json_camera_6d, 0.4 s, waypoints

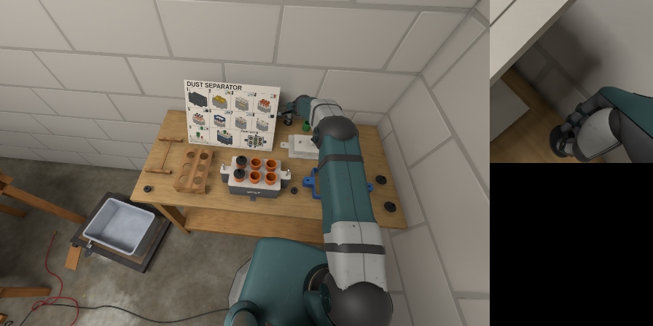R 223 -222 1045, 0 52 85, 5 -85 52, 10, tips 16 35 124, 22 58 126, 4 60 126. Base. Head 21 58. Camera 826, 0 -53 -85
{"arm": {"position": [0.223, -0.222, 1.045], "rotation": [-0.999, -0.040, 0.024, 0.047, -0.850, 0.524], "gripper": 0.010, "thumb": [0.016, 0.035, 0.124], "index": [0.022, 0.058, 0.126], "middle": [0.004, 0.060, 0.126]}, "base": [0.000, 0.000, 0.000], "head": [0.360, 1.017]}

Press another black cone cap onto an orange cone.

{"arm": {"position": [0.188, -0.206, 0.943], "rotation": [-1.000, 0.002, -0.001, -0.002, -0.852, 0.523], "gripper": 0.000, "thumb": [0.016, 0.049, 0.120], "index": [0.020, 0.050, 0.122], "middle": [0.004, 0.054, 0.123]}, "base": [0.000, 0.000, 0.001], "head": [0.360, 1.017]}
